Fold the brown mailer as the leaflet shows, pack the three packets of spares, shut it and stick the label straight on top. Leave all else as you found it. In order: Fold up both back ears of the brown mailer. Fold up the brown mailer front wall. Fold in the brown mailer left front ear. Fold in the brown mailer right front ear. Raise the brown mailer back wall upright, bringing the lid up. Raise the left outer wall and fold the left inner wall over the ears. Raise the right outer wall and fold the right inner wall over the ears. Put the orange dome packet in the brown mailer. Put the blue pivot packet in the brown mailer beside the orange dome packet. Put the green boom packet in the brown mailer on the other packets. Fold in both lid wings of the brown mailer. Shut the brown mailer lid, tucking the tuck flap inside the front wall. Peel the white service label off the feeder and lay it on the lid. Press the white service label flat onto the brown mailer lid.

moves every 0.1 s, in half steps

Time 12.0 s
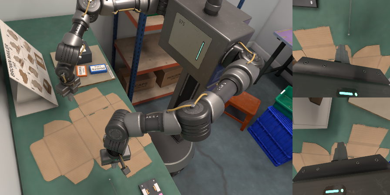C549 R442729422501600500554499584000e458632475 L503729341500600500404500471000e559634343

hold
R502496499
hold
hold
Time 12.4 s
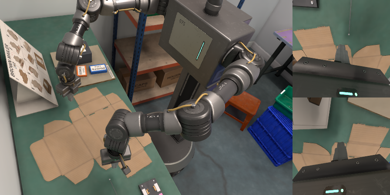C549 R442728422500600500554500584000e457632475 L504728342500600500404500471000e559634343

R499500498
R499498498
hold
hold
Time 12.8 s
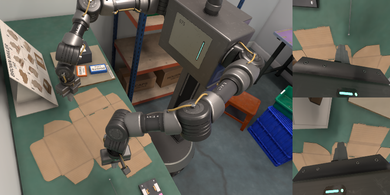C549 R442728422500600500554500584000e458632475 L504728341500600500404500471000e559634343

hold
R501528504 L503528501
R504554505 L503554503e496530508
R505564503 L501564504
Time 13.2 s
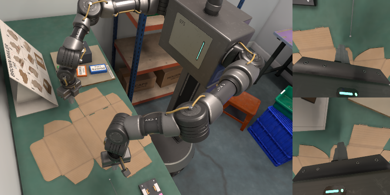C549 R442735423500600500554500584000e458636475 L504736342500600500404500471000e559637343

R501552497 L497552503
R502538499 L499536503
R504522499 L501522502
R504510499 L501510502
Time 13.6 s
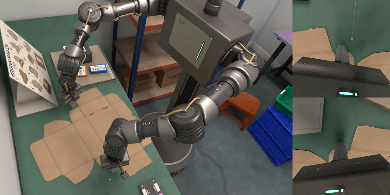C549 R443743422500600500554500584000e459642473 L504743342500600500404500471000e557643345

hold
R500500500
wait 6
R501504502
R501506502
hold
hold
R506504492 L493502511
